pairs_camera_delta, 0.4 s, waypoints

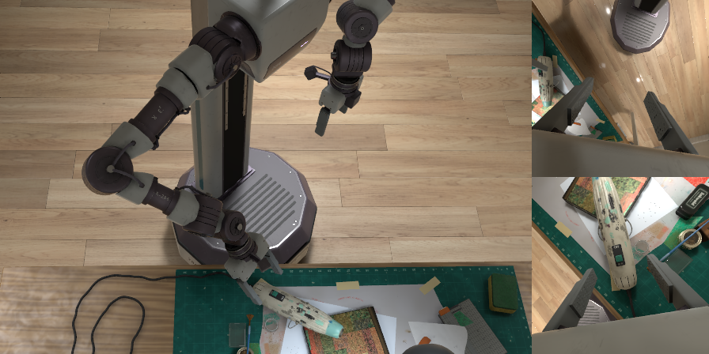R 4 268 1631, 42 71 57, -53 70 -48, 85. L 160 -140 1618, -12 54 84, 62 -62 48, 86. Camera 1614, 6 -53 -85

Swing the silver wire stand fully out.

R: position x=+23 y=+36 z=+29 rotation rx=+0.3 ry=+0.4 rz=-0.2 grip=-6 | L: position x=-11 y=+48 z=+6 rotation rx=-1.7 ry=-16.0 rz=-4.9 grip=-53
